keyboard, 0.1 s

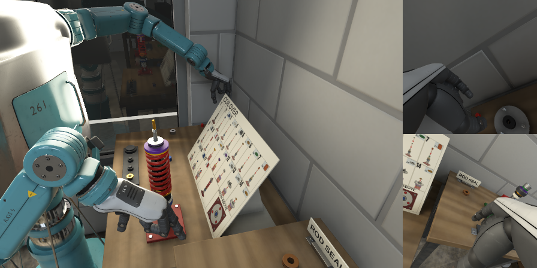R -95 408 328, 2 99 14, 99 0 -16, 72, tips 15 -12 123, 16 105 124, 6 44 74. L 83 449 1044, 3 100 -5, -86 0 -51, 26, tips 15 -18 124, 15 -75 126, 7 -43 75. Base. Camera 1329, 0 51 86, 100 0 0

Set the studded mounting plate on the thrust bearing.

R> x1 L> a2 f20 k2 q2 l1 x1
